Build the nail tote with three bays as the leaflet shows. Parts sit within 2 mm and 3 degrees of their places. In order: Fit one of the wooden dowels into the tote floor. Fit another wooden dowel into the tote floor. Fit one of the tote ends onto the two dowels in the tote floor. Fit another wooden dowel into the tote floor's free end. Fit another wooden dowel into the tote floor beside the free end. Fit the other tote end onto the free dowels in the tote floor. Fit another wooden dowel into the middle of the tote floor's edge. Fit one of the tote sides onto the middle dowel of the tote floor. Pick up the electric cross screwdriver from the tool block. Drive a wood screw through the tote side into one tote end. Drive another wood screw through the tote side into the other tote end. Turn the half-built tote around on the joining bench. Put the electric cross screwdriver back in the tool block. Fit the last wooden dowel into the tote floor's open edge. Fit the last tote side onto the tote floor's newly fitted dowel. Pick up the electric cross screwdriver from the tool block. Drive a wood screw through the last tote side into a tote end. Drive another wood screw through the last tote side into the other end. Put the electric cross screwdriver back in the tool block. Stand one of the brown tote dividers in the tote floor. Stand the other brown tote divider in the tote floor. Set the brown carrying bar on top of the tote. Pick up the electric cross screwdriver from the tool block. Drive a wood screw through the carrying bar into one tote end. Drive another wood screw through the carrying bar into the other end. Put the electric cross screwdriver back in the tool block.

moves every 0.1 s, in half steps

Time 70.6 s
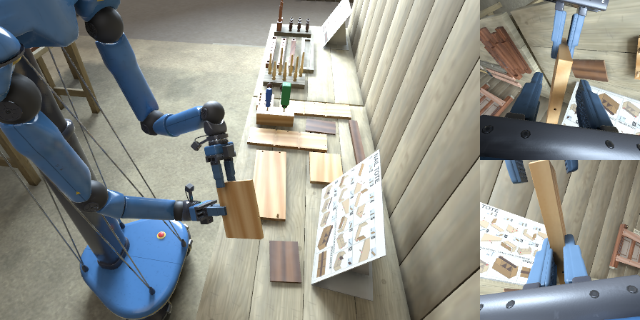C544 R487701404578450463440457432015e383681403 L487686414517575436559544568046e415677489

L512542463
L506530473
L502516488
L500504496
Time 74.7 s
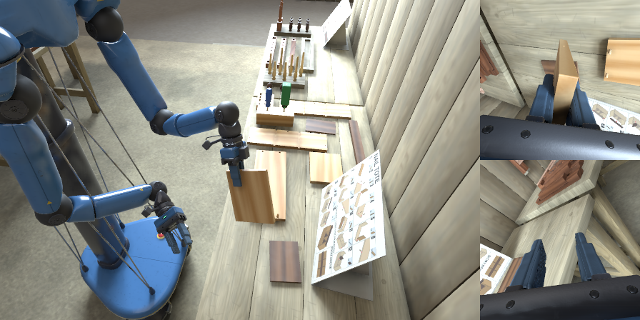C544 R450724381546526415421557475041e360681391 L498688419516588455543535583020e426672483

R467508472553536484500 L527506509510492503500
R469506478551536483500 L527506509511492504500
R472502484550538485500 L529508510511490504500
R476500489548538484500 L528508511513490505500
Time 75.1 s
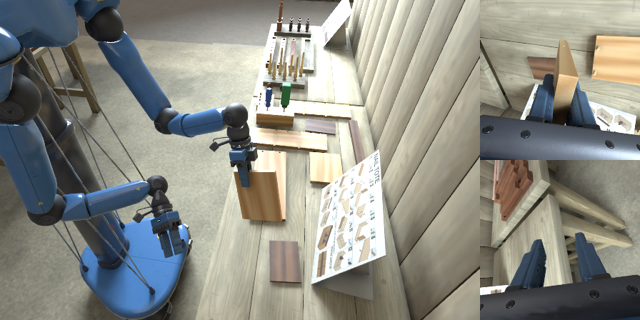C544 R443725377527555421429567522041e356680390 L504690421515592465535528589020e432668480

R481500494548540484500 L527510513515490506500
R480500498548540484500 L527512513515488506500
R483500502547540483500 L525514516518488505500
R485500503547542483500 L523512520519488506500
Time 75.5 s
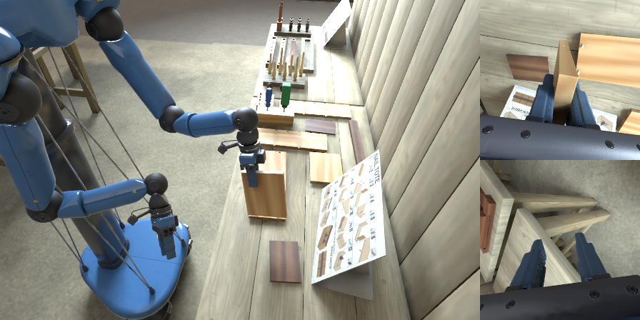C544 R439725376514578439451559564041e353680393 L510693424512597479526518595020e437664476

R485498506547544485500 L520512521518488508500
R483498506546544487500 L518512521517488507500
R482494508545544486500 L516510521514490508500
R479490509545544486500 L513508521514492508500
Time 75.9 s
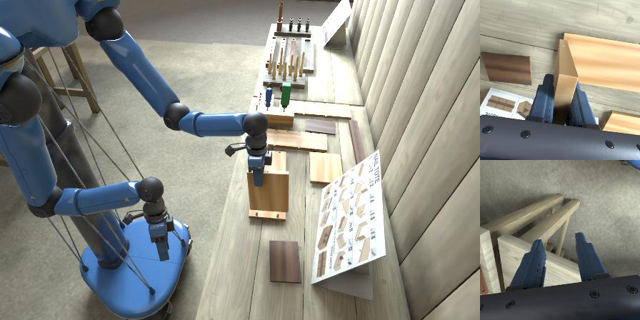C544 R436724378508594467483534593041e352680398 L514696429507599492517507598020e443659473

R478484511545544486500 L511508522512492507500
R477478512542542487500 L506508522509494508500
R481476513535536490500 L505504519508496507500
R487480511526528491500 L504502514506498506500
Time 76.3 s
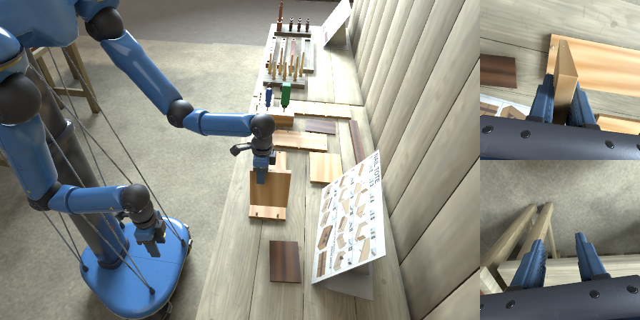C544 R432719380510599493514506599041e350679403 L516698433501600499513501599020e446655472

R493488505515514494500 L503500506
R497496501505504498500
hold
hold
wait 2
